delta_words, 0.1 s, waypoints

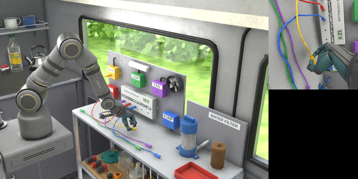R -12 713 1280, 38 89 -24, 50 3 87, 4, tips 15 27 90, 15 48 92, 6 38 53. Base. Camera 747, 0 37 93, 100 1 0

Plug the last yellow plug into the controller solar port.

R left 2 up 12 away 7 tipnear 1 ccw 18 tipleft 3 close 4t501510495i502490494m500500500 B500500500
